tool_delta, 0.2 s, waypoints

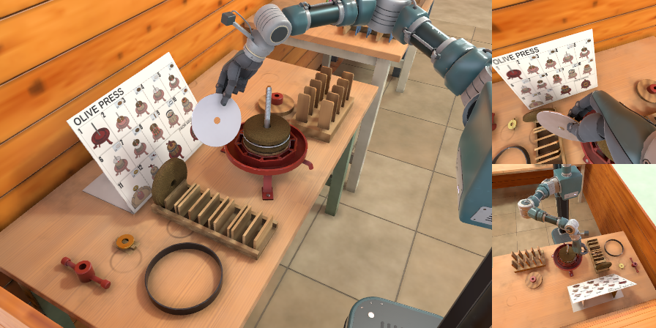R -53 560 873, -31 75 -58, -42 44 80, 0, tips 15 42 124, 24 54 125, 6 54 125, -10 43 56, -22 42 50. Base. Camera 838, 1 67 75, 100 -1 0

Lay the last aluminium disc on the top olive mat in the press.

R491503477509508512500t503525489i497488494m499488494r500500500l501499501
